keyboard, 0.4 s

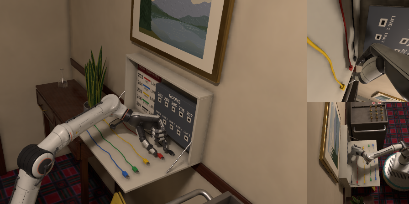R 84 784 1118, 48 53 -70, 83 0 56, 18, tips 21 39 177, 21 95 178, 9 62 105, -14 57 94, -30 56 84. Base. Camera 821, 3 44 90, 100 -7 0

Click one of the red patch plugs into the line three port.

> f13 x10 thumb 0 6 0 index 1 -8 0
